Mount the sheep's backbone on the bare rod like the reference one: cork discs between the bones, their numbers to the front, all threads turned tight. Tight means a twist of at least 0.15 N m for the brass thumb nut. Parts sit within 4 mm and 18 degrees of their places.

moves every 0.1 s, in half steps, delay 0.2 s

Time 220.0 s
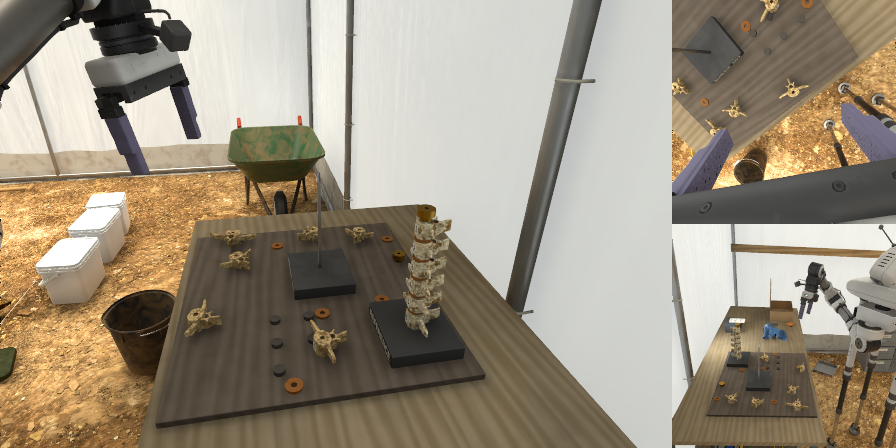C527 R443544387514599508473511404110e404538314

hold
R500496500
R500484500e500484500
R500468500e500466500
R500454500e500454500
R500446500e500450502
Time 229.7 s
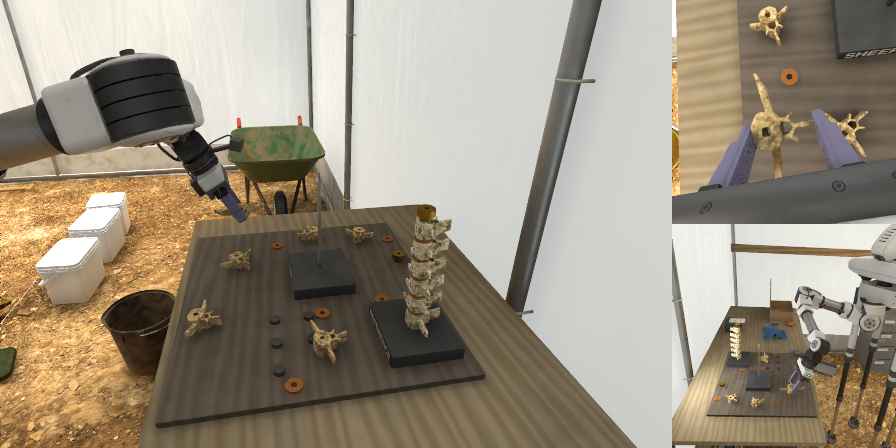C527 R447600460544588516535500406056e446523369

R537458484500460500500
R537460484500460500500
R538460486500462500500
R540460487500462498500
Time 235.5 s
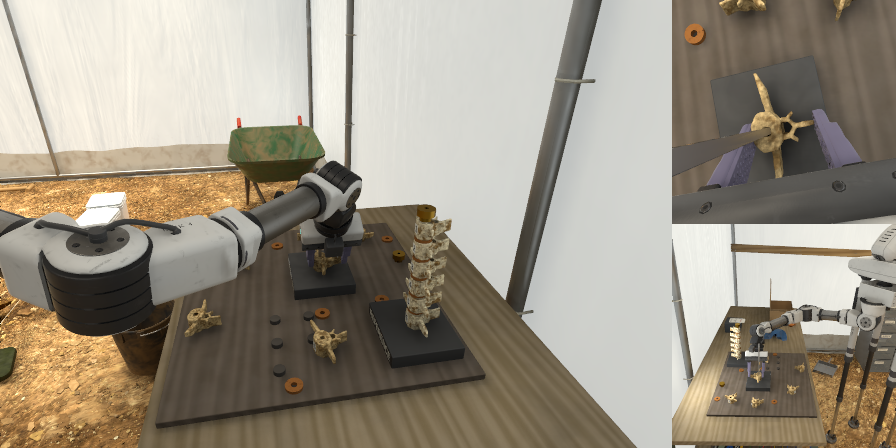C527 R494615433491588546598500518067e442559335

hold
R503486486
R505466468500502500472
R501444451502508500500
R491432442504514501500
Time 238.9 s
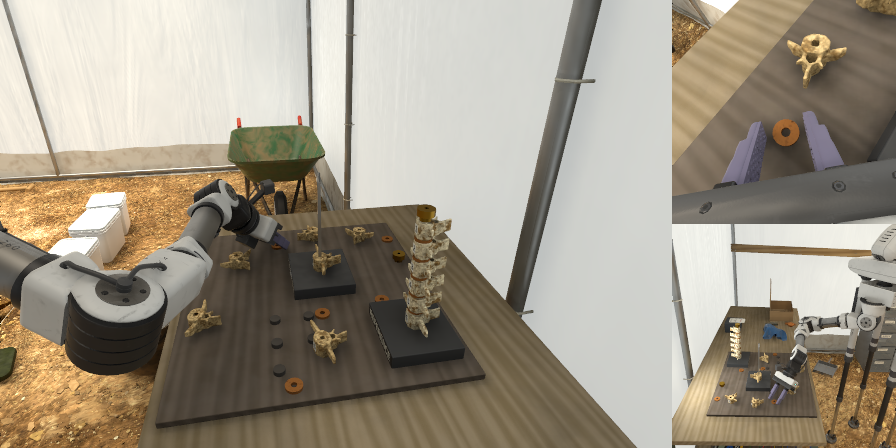C527 R465622465538572559584500446039e439576340

R500500500500500500461
hold
hold
hold
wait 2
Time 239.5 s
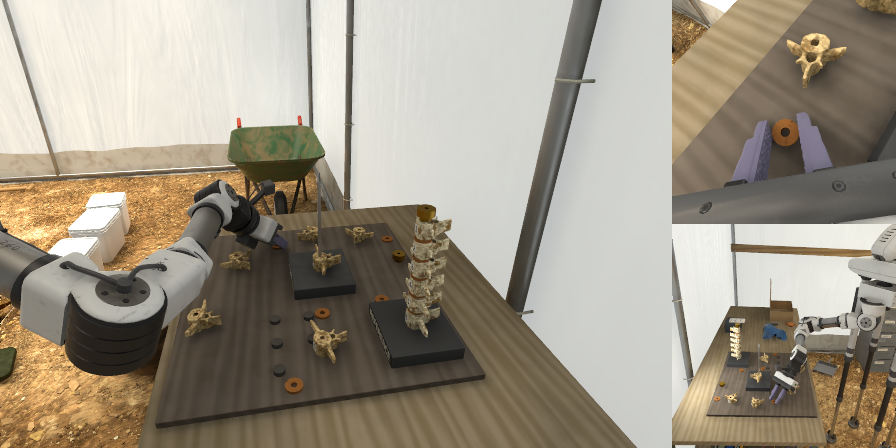C527 R465622465538572559584500446026e439576340

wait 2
R500478500
R502452499
R512424494500504500500
R523406489500510500500e516440500
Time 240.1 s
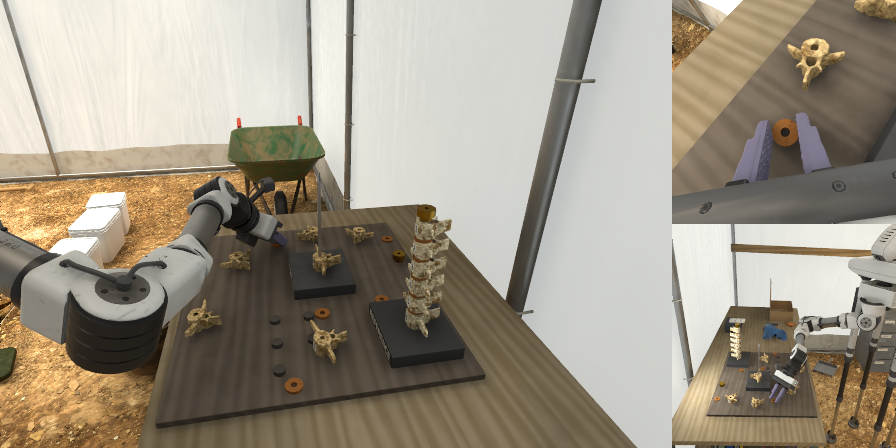C527 R465618465538572559584500446025e440574339

R533398483500516500500
R542398479500524500500
R549402475500528500500
R552404469500528500500
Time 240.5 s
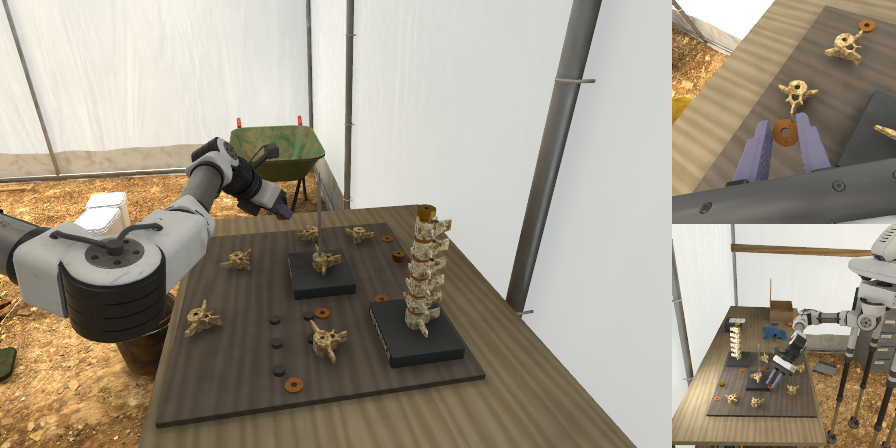C527 R472597462544572554577500436025e443562339

R551408465500528500500
R552410461500528500500
R552412453500528500500
R550418444500528500500
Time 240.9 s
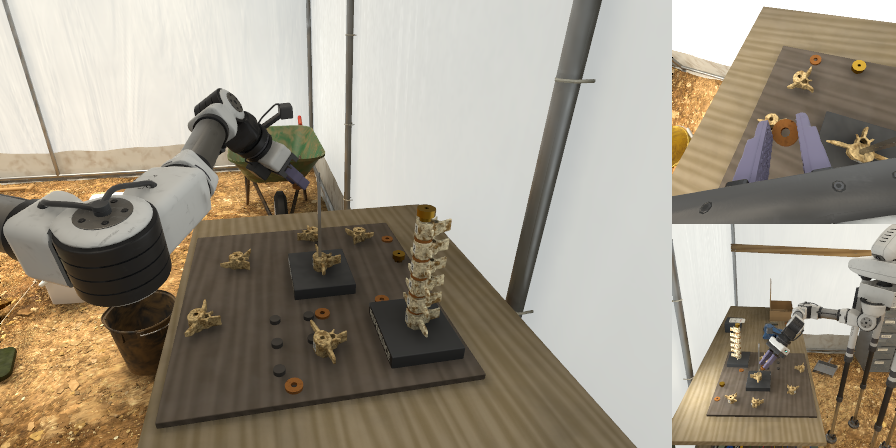C527 R482579456553572545564500423025e444554340

R546434435500526500500
R543454430500522500500
R531478439500514500500e485480466
R519494455e487494468
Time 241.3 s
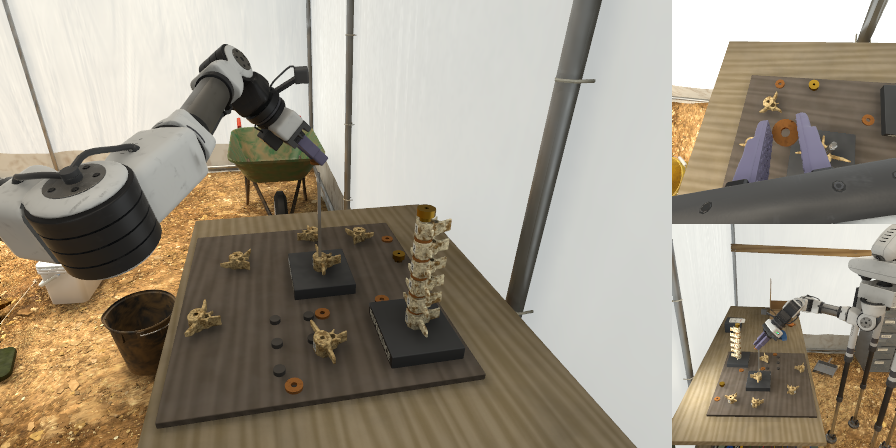C527 R493562441561572533546500411025e443543335

R509502478498502500500
R503502495
hold
hold
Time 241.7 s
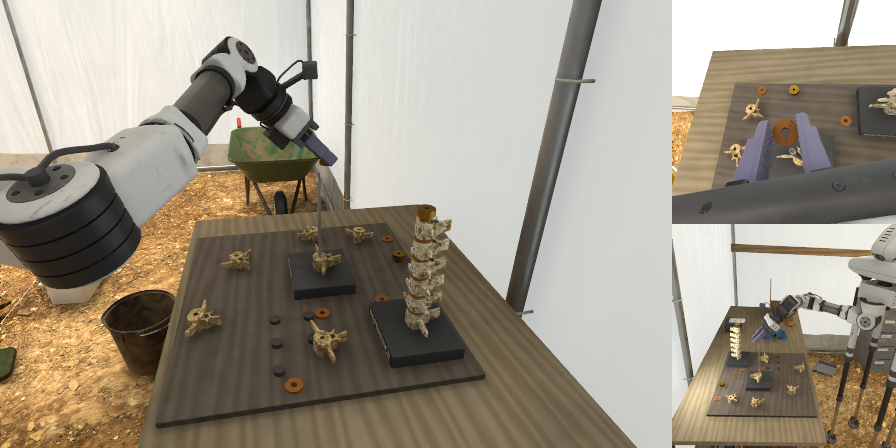C527 R496562435562572530544500410025e441542331

R491502494
R482506490
R480506489
R486508491
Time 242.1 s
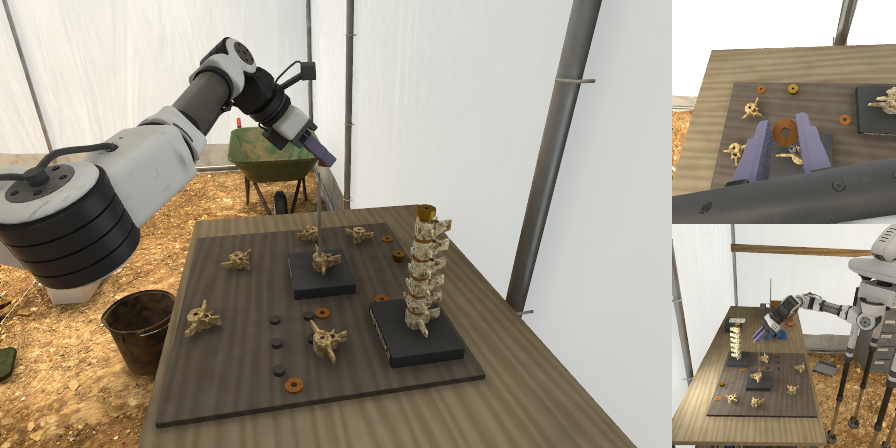C527 R495562435562572530544500410025e441542331

R493510496
R498512500
R500514500
R500516500
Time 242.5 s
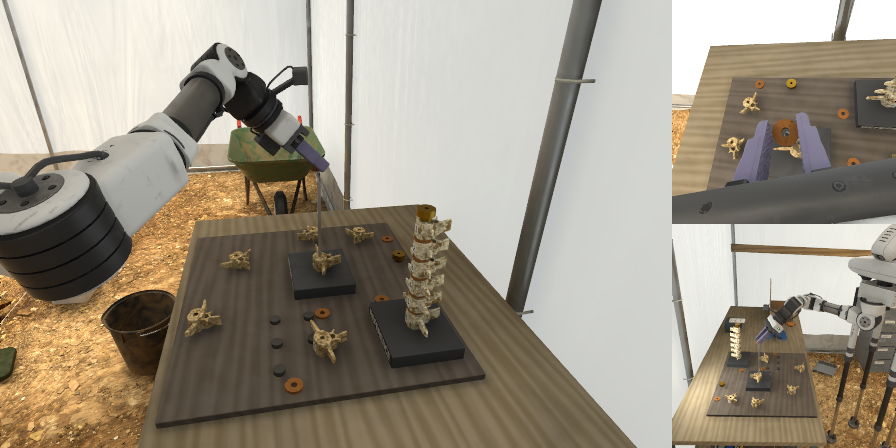C527 R492564433562572530544500410025e440543328

R500518500
R500522500
R500528500
R500536500
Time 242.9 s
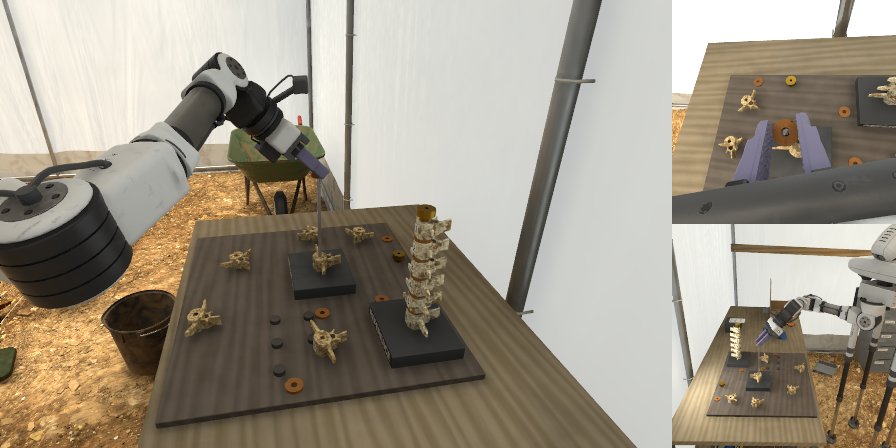C527 R492567433562572530544500410025e440545328

R500550500
R500566500
R500574500
R500576500
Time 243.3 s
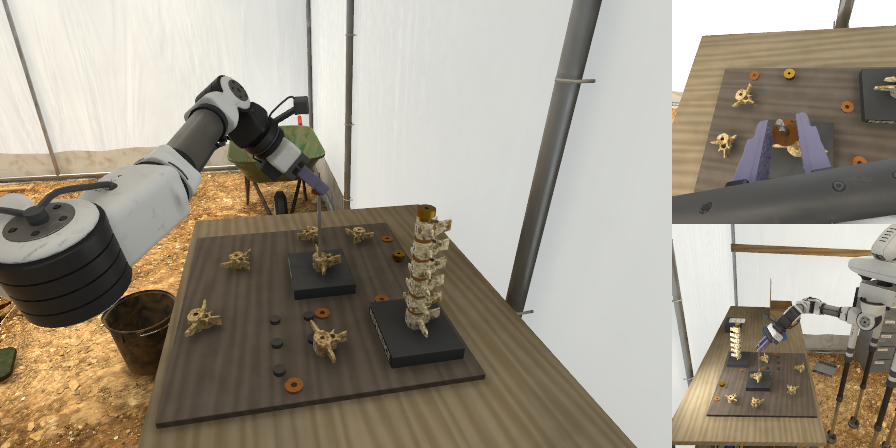C527 R492577433562572530544500410025e439550327

R500574500
R500574500
R500576500
R500572500
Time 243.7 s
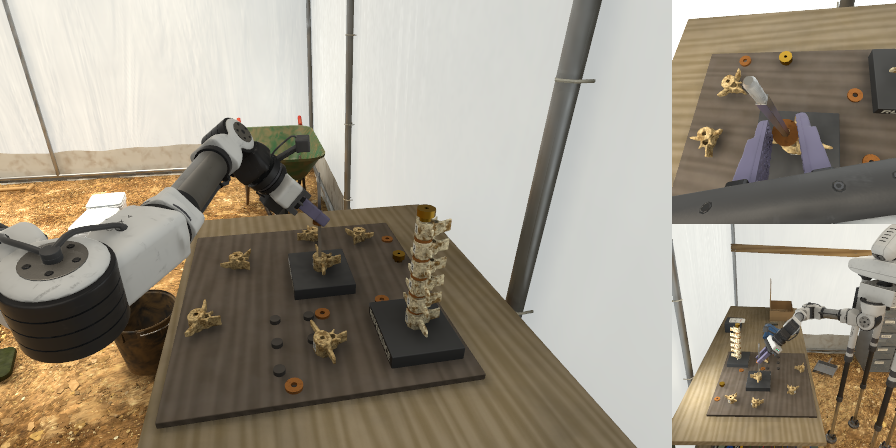C527 R492595433562572530544500410025e438561326

R500558500
R500542500e495518497
R500526500e497508495
R500514500
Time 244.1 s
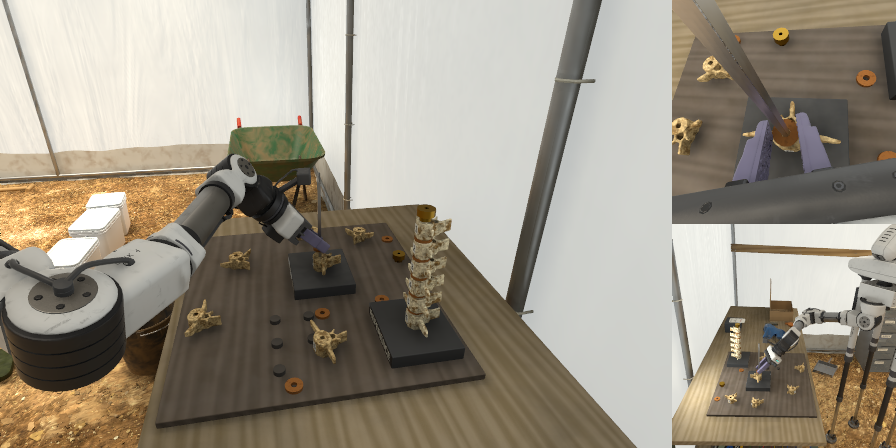C527 R492607433562572530544500410026e436567326

R500506500500500500500
hold
hold
R500500500500500500511
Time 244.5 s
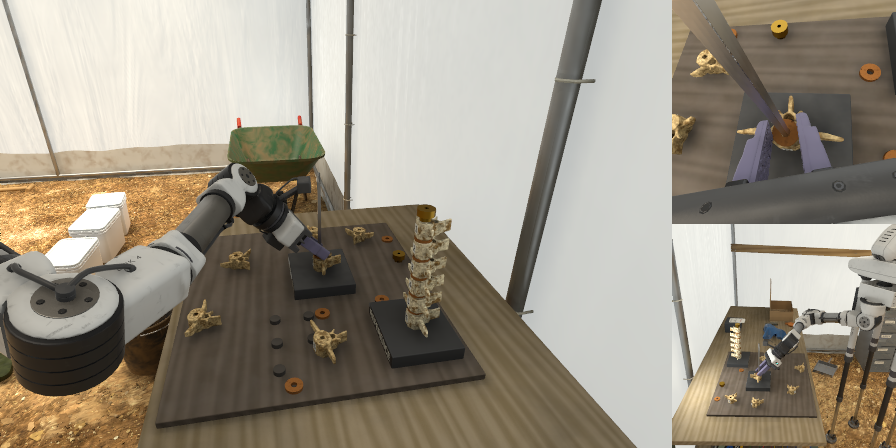C527 R492609433562572531544500410026e436568326

hold
hold
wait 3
R485490492
R472478481
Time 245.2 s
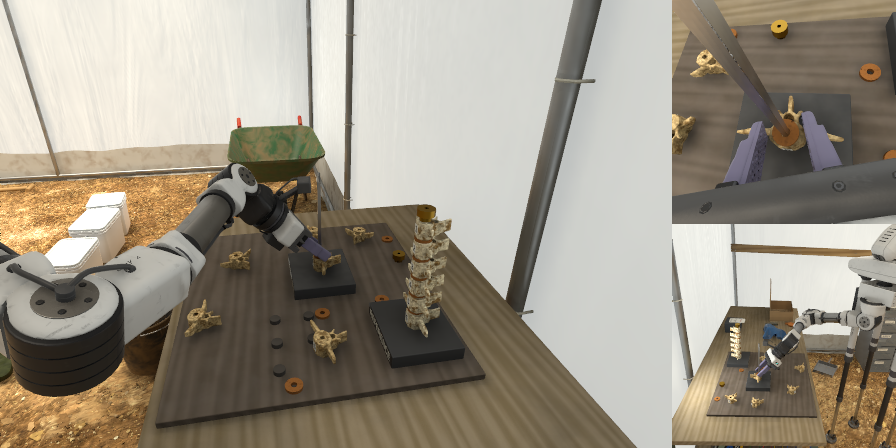C527 R492609433562572531544500410037e436568326

R468472460
R473474438500500500510
R485486416500502502500
R498498403499502506500
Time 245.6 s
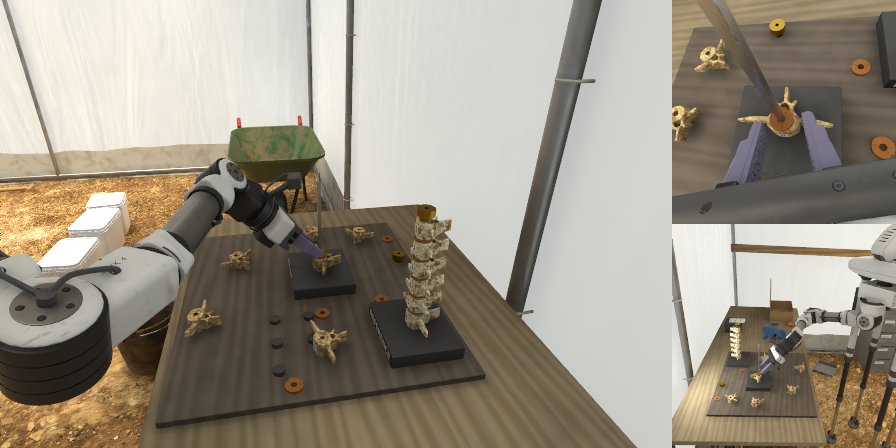C527 R487606429562572531544500410037e434567321

R504508396496502507500e439484426
R504514396497504505500e436482430
R508518397497504505500
R515520399497502505500
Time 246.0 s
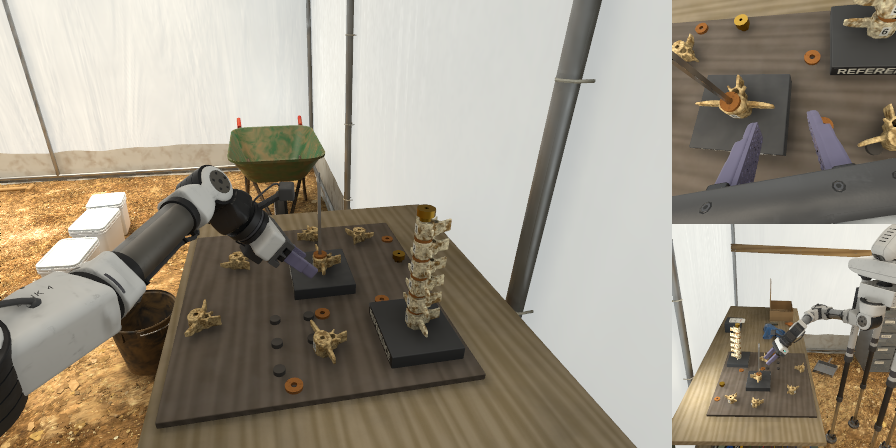C527 R486605409561574529543500410047e422565306

R520516404499502504500
R520514414
R517510436
R512506458
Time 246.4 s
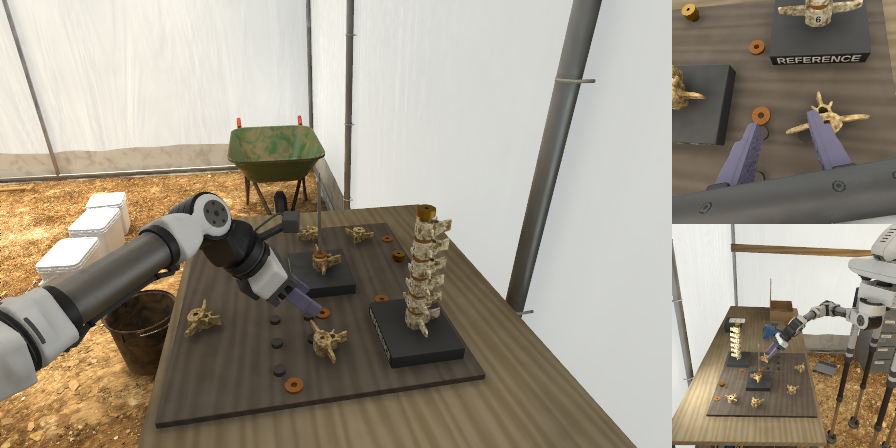C527 R489609385559576527541501409047e405562292

R505502481
R502500492
hold
hold
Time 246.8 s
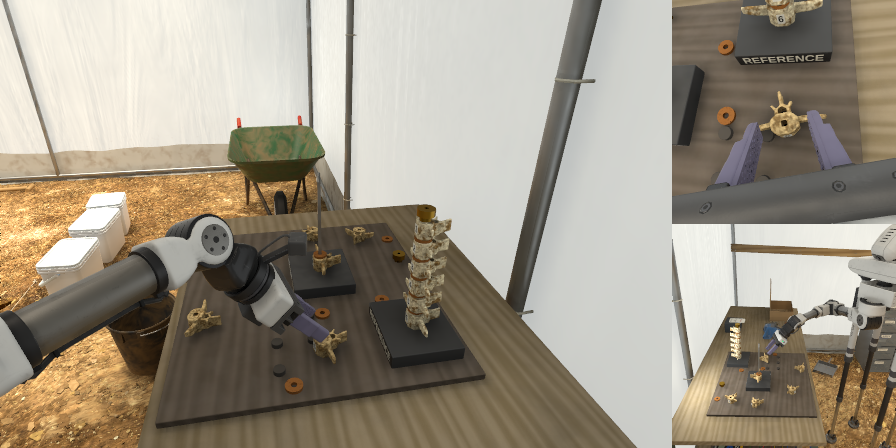C527 R491610378559576527541501409047e402562289

R503506503
R505512505
R506520510
R508526510498500500500
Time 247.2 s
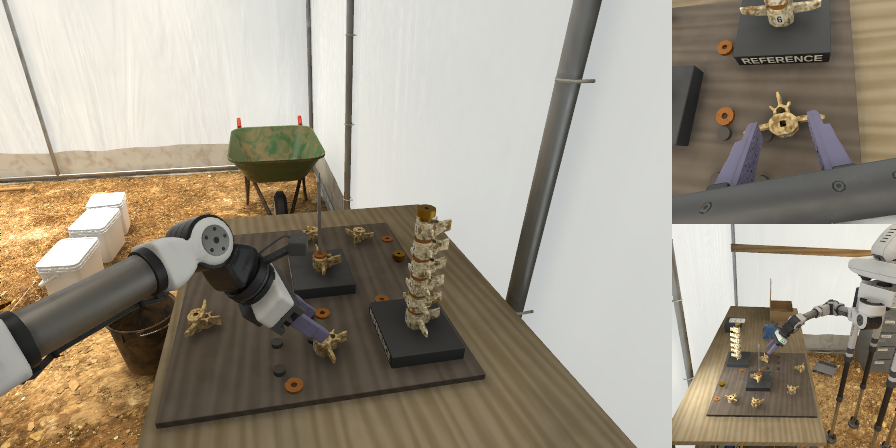C527 R492610378559576526541500409047e402563290

R506530508
R503528503
R501520502
R500512500
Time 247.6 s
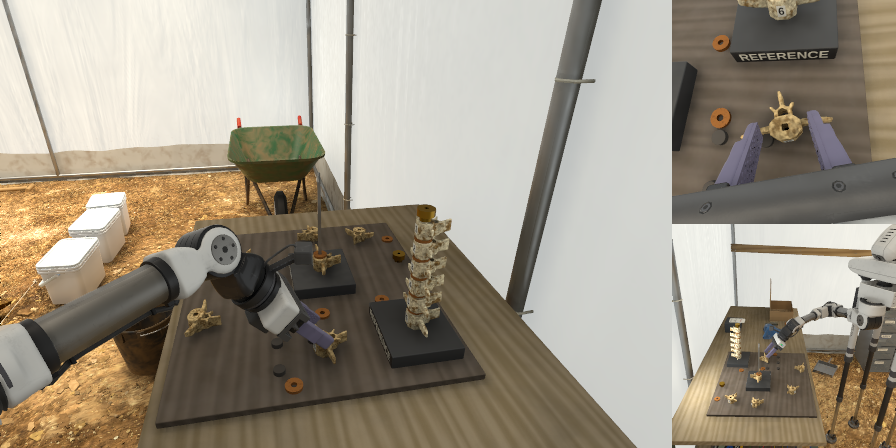C527 R493615379559577526541500409047e404565291

R500506500
hold
hold
R500502500500500500460
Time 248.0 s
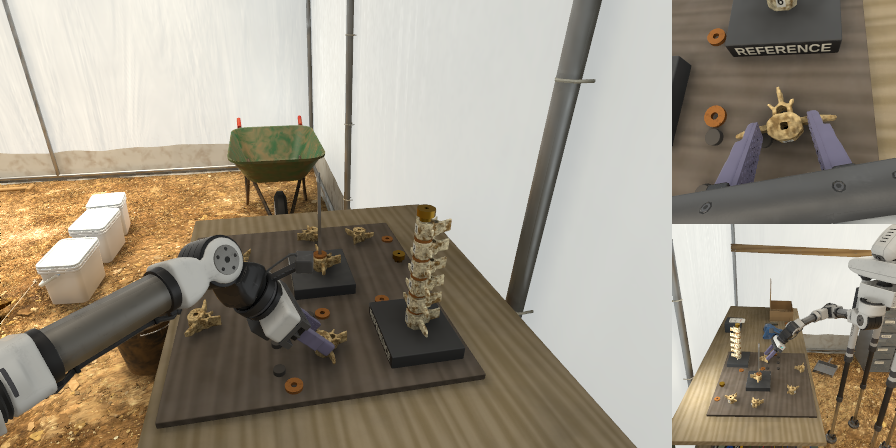C527 R493618380559576526541500409047e404567292

R500502500500500500460
R500502500500500500460
hold
R500502500500500500460
R500500500500500500490
R500500500500500500490
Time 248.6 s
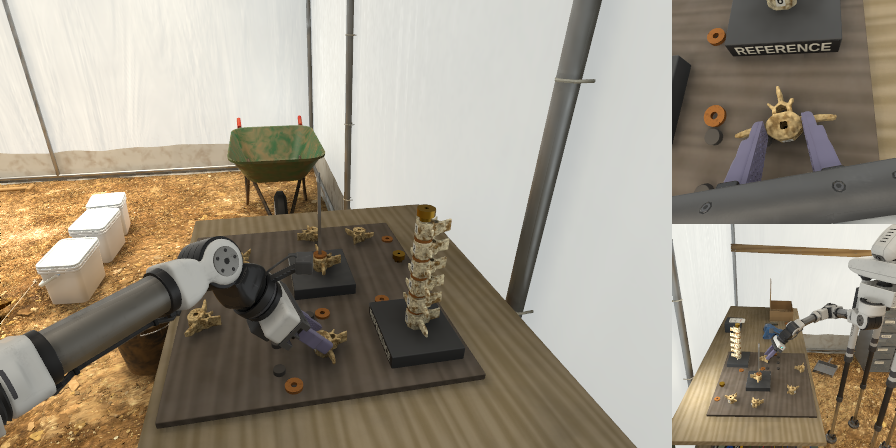C527 R493618380559576526541500409034e404568292

R500500500500500502490
hold
hold
hold
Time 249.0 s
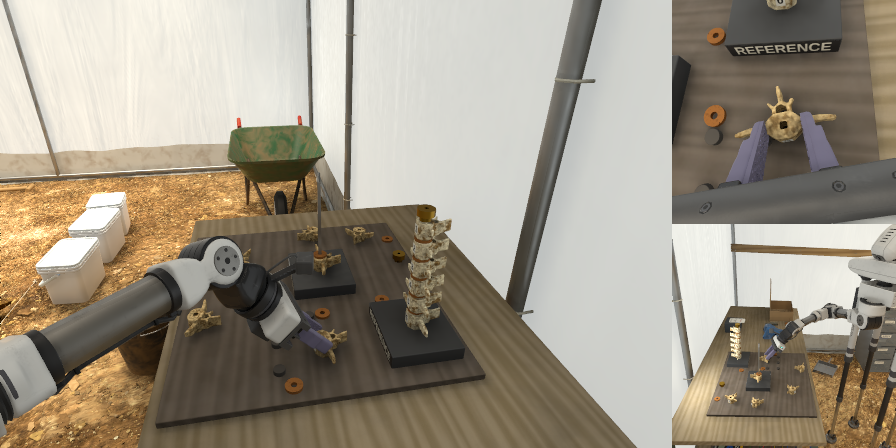C527 R493618380558577526541500409034e404567292

hold
R501480502
R501458504
R504434517e521460505
R511418531500502500500e538450515
R516412545500506500500e551448526
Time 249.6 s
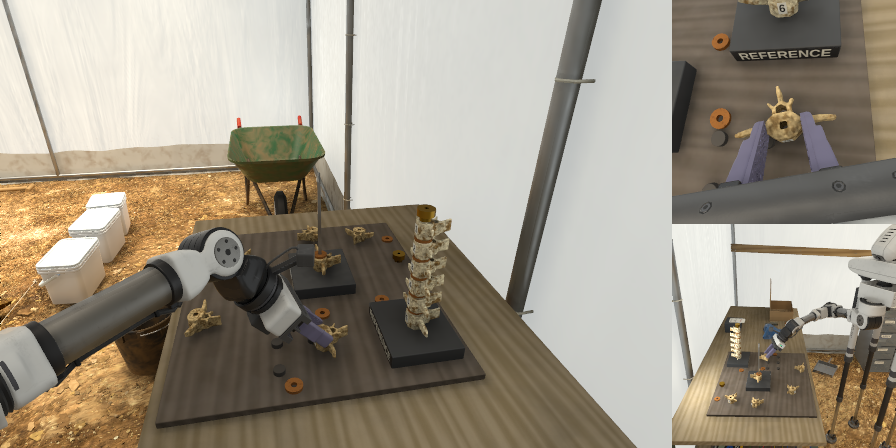C527 R494614380558577526541500409034e405565292

R517414551500510500500
R515416557500512498500
R515418559500512498500
R513420560500512500500
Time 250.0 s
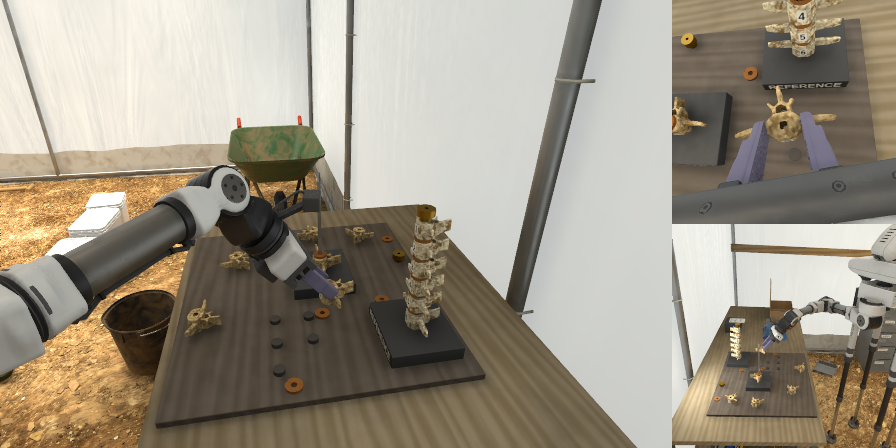C527 R497594390560577523536500407034e418552299

R512420562500512500500
R508422563500512500500
R505426567500512500500
R500430572500510500500
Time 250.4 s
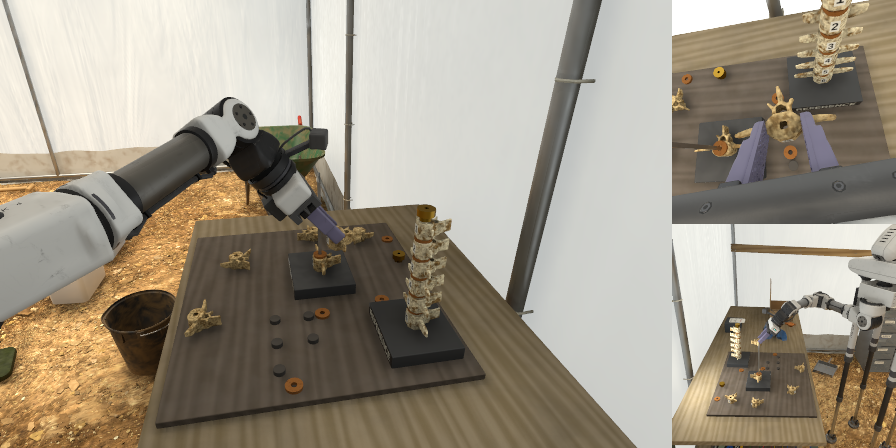C527 R499579402561577518528500404034e427544308

R494436577500510500500
R490448578
R485462573
R487478556
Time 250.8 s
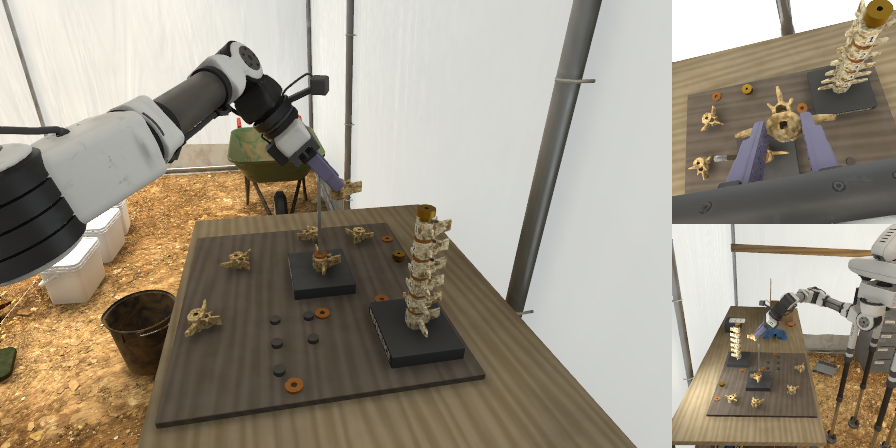C527 R499562419563577512520500402034e438532327

R489490538
R493498519
R499498506
hold
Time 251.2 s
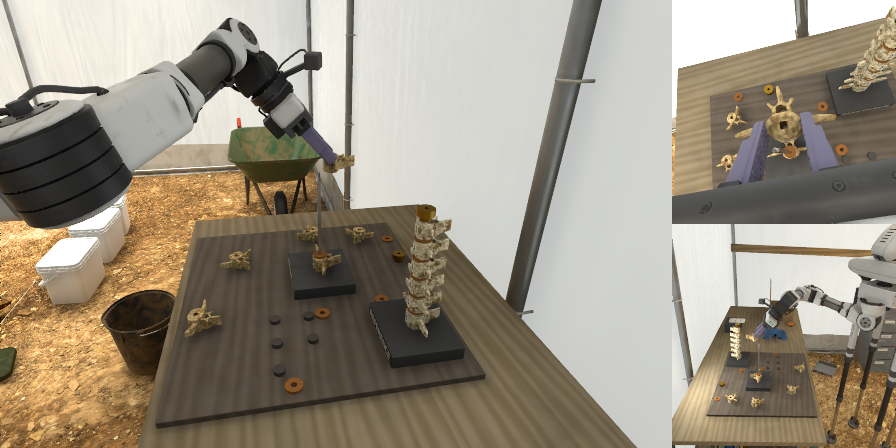C527 R496558430563577512520500402034e441529335

R500500500
R498502501502502500500
R488504506
R477504511
